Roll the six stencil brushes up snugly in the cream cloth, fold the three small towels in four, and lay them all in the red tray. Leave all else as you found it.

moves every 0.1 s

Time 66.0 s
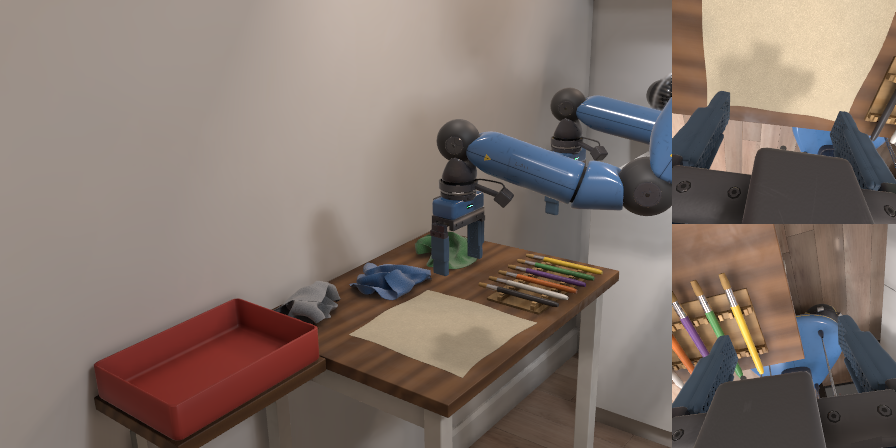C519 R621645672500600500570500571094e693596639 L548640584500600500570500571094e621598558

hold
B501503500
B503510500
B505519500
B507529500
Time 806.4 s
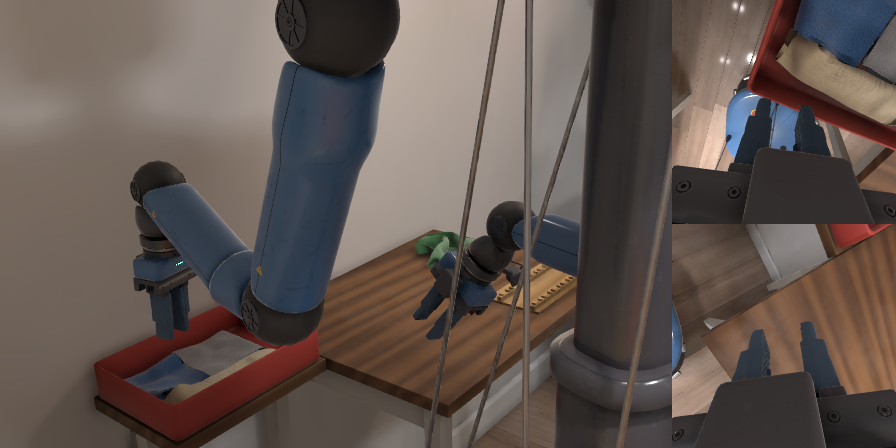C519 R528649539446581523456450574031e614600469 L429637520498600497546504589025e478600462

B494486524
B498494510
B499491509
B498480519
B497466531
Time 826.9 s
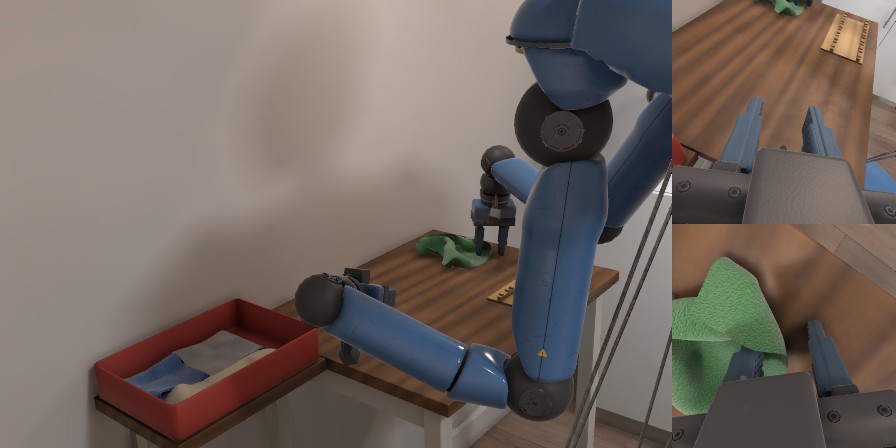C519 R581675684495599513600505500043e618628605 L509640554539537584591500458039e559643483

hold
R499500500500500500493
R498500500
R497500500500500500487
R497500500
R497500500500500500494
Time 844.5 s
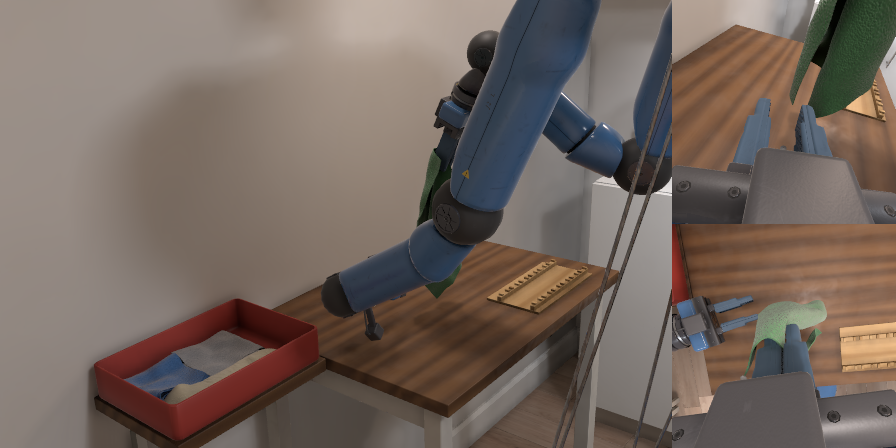C519 R543599606467591524563502578006e622592566 L524648599550519584586500449026e539587506

hold
hold
hold
hold
hold
hold
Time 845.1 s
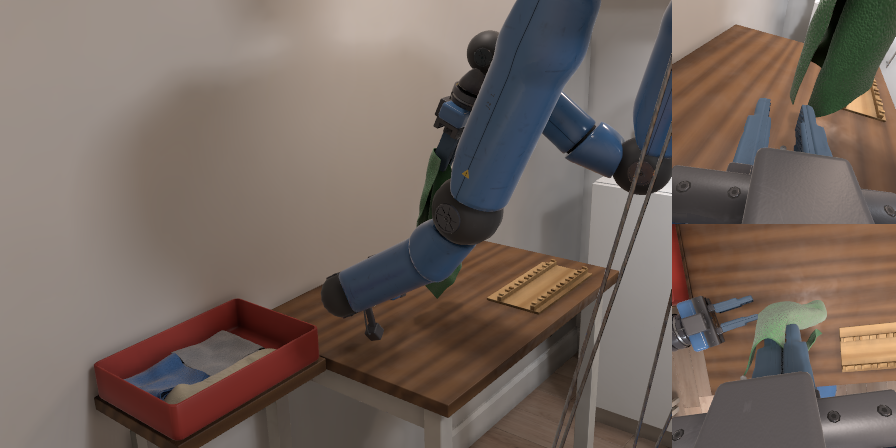C519 R543599606467591524563502578006e622592566 L524648599550519584586500449026e539587506

hold
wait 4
L505500503500501499497
L509500507501502499500
L510500508501502500500
L509500508501502500500
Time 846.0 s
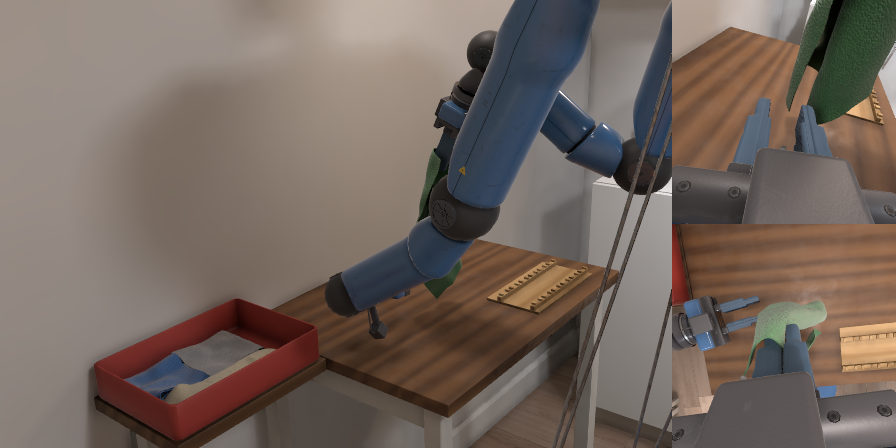C519 R543599606467591524563502578006e622592566 L527648602552518583585500447023e538586508

L509501508501502499500
L508500509
L507500509
L507502509500501500500
L506502510501501500497
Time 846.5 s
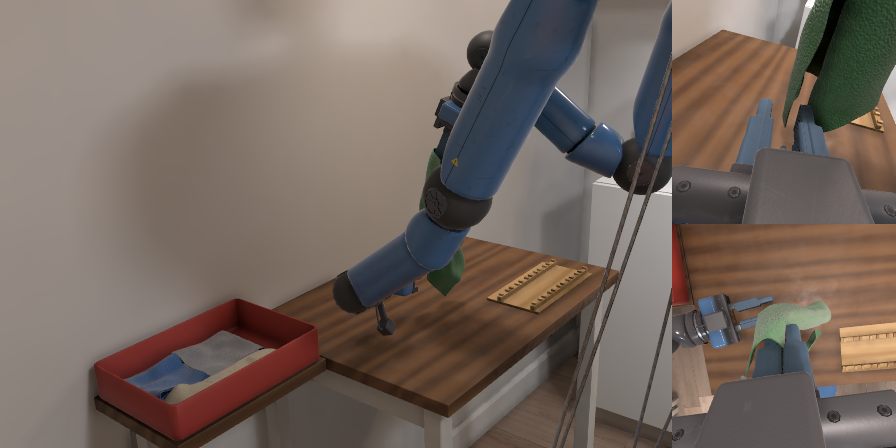C519 R543599606467591524563502578006e622592566 L531649606554517583584499445023e536583514

L505501509
L503501505
hold
hold
hold
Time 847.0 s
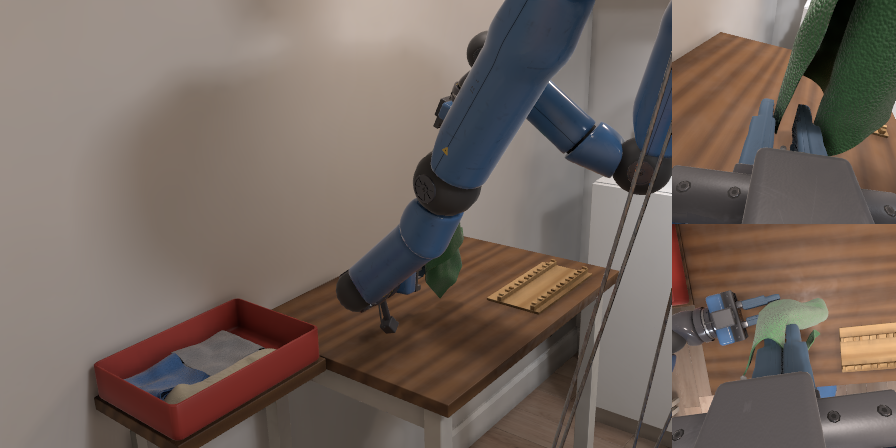C519 R543599606467591524562502578006e622592566 L532649609554516582583500445020e534581519

hold
hold
hold
hold
hold
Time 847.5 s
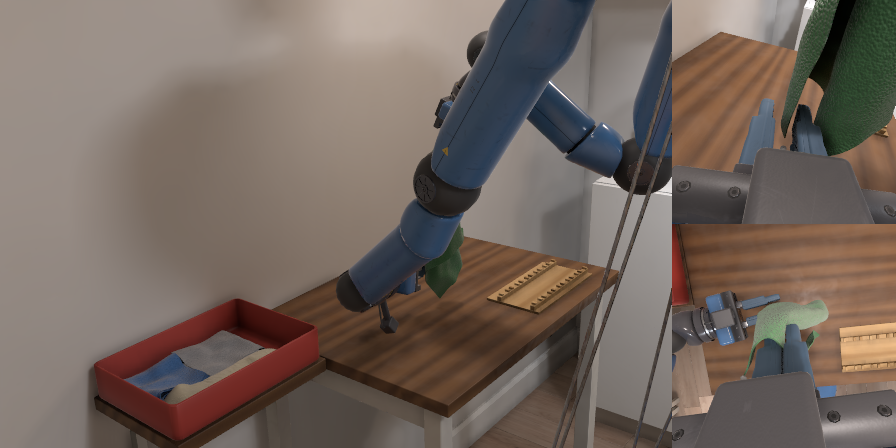C519 R543599606467591524563502578006e622592566 L532649609554516582583500445020e534581519

hold
hold
hold
hold
hold
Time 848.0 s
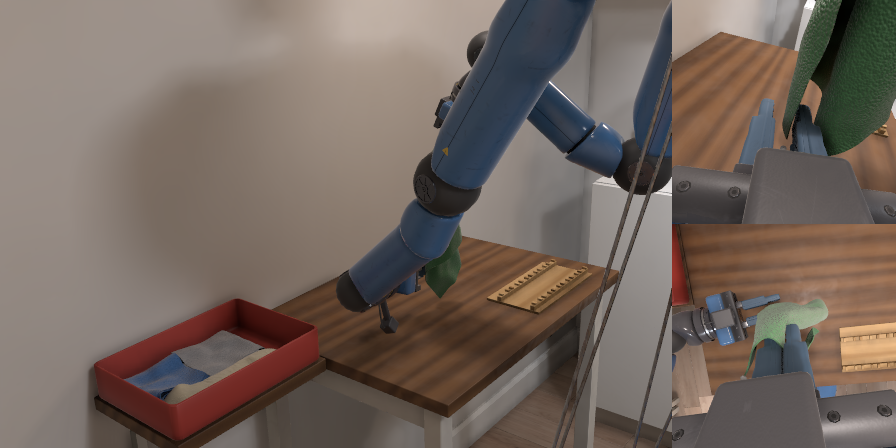C519 R543599606467591524563502578006e622592566 L532649609554516582583500445020e534581519

hold
hold
hold
L500499500500500499480
hold
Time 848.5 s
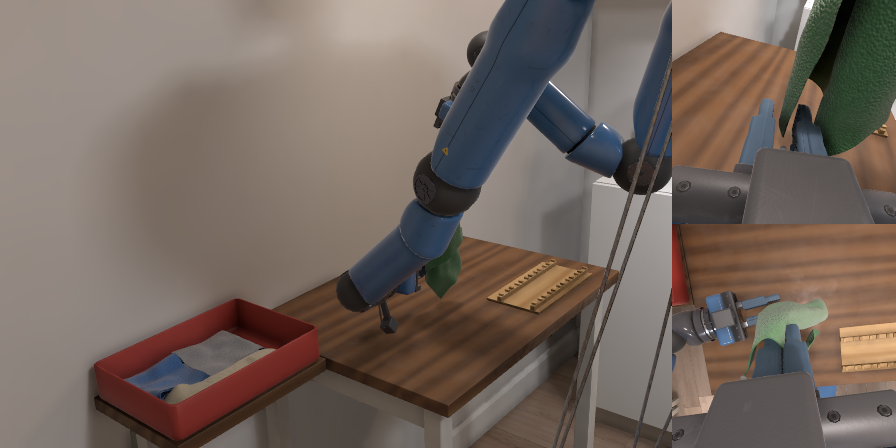C519 R543599606467591524563502578006e622592566 L532649609554516582583500445020e534580519

hold
hold
hold
hold
hold
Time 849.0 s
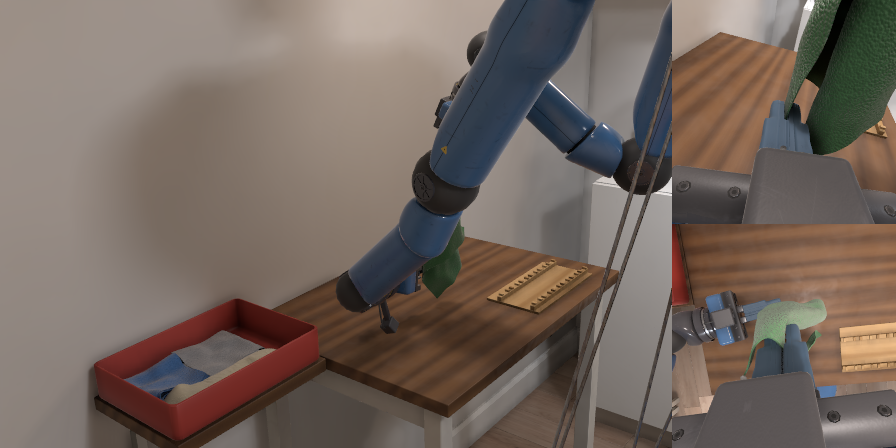C519 R543599606467591524563502578006e622592566 L532649609555516582583499445002e534580519

hold
hold
hold
R501501500501498500500 L498497497499502504500
R501503501501497500500 L496494494498503507500
